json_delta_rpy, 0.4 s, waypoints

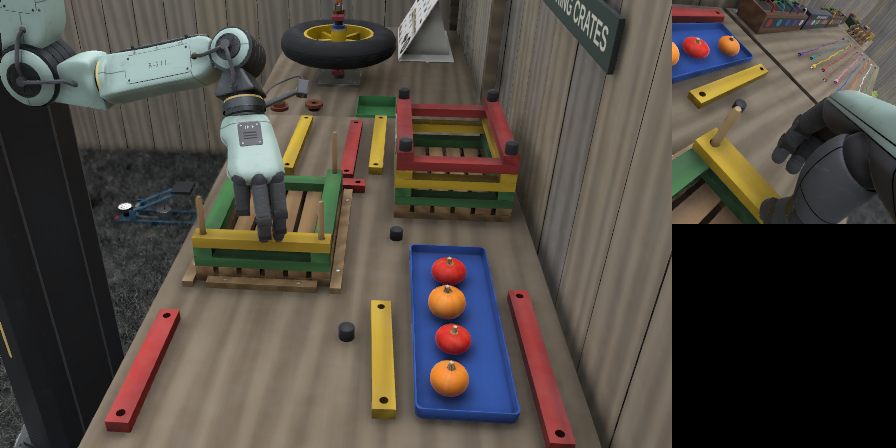R 449 -16 965, 3 -2 -100, 59 -81 3, 39, tips 19 27 149, 31 85 150, 8 85 150, -14 50 72. Base. Camera 909 -758 1483, -36 78 -52, 91 42 0

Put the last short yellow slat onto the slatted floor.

{"arm": {"position": {"x": 65.0, "y": -32.2, "z": -3.6}, "rotation": {"roll": -4.4, "pitch": -3.1, "yaw": 25.3}, "thumb": {"thumb_x": 0.2, "thumb_y": 0.1, "thumb_z": -0.2}, "index": {"index_x": 0.2, "index_y": -0.3, "index_z": 0.0}, "middle": {"middle_x": 0.0, "middle_y": 0.6, "middle_z": 0.0}, "ring": {"ring_x": 0.0, "ring_y": -1.7, "ring_z": 7.4}}, "base": {"forward": -0.2, "left": 0.0, "turn_left": 0.0}}
